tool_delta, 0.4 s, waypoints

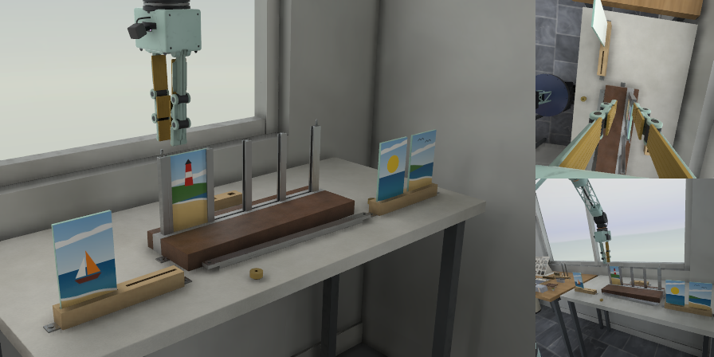R -194 297 1233, -1 100 0, -65 0 76, 40. Base. Camera 567, 0 31 95, 100 -1 0

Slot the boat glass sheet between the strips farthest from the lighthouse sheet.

R637435501501500500500 B500500500
